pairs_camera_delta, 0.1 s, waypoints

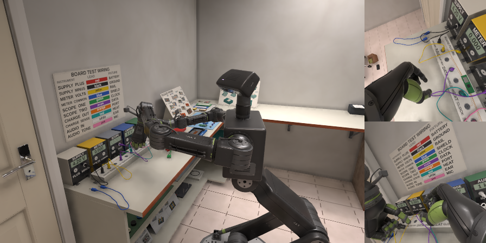R -208 48 1355, -64 52 -56, -77 -49 41, 12, tips 15 27 124, 15 66 126, 7 43 74, -10 40 66, -21 39 59. L -248 131 1275, -9 65 75, 25 -72 65, 11, tips 15 -29 124, 15 -65 125, 6 -44 74, -10 -40 66, -21 -39 60. Base. Camera 665, -2 -95 -32

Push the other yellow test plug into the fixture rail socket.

R: position x=+0 y=+0 z=-1 rotation rx=+0.1 ry=-0.5 rz=+0.0 grip=+1 thumb thumb_x=+0 thumb_y=+0 thumb_z=+0 index index_x=+0 index_y=+0 index_z=+0 middle middle_x=+0 middle_y=+0 middle_z=+0 ring ring_x=+0 ring_y=+1 ring_z=-1 little little_x=+0 little_y=+0 little_z=+0 | L: position x=-11 y=+7 z=-16 rotation rx=-4.3 ry=-0.1 rz=+3.6 grip=+1 thumb thumb_x=+0 thumb_y=+0 thumb_z=+0 index index_x=+0 index_y=-1 index_z=+0 middle middle_x=+0 middle_y=+0 middle_z=+0 ring ring_x=+0 ring_y=+0 ring_z=+0 little little_x=+0 little_y=+0 little_z=-1 | base forward=+0 left=-1 turn_left=+0.0
